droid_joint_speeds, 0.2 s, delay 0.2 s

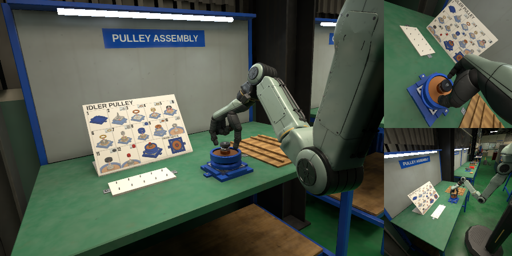R joints -4 10 120 25 -99 -31, 546 136 101, 2 2 -100, 69 72 2, 39, tips 20 16 149, 20 96 150, 8 52 89, -13 49 80. Torso joints 673. Base. Camera -225 326 352, 97 -9 -23, -11 -99 -7

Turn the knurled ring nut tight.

[0.07, -0.03, 0.04, 0.04, -0.04, -0.06, 0.71, 0.001, 0.008, -0.005, 0.000, -0.011, -0.002, 0.000, 0.000, 0.000, 0.005, 0.000, -0.002, 0.000, 0.000, 0.000, 0.00]
